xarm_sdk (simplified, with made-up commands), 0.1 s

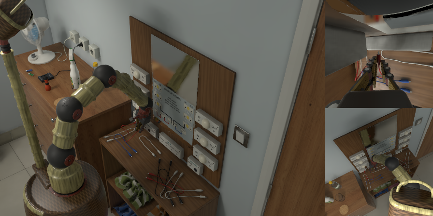R 611 221 84, 3 34 -94, 0 -94 -34, 11. Base. Camera -300 -1181 1513, 49 63 -60, 79 -62 0
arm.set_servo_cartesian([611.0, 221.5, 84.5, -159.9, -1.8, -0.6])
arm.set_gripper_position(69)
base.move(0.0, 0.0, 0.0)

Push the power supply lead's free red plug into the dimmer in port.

arm.set_servo_cartesian([612.3, 221.1, 84.5, -159.8, -1.8, -0.6])
arm.set_gripper_position(0)
base.move(0.2, 0.0, 0.0)
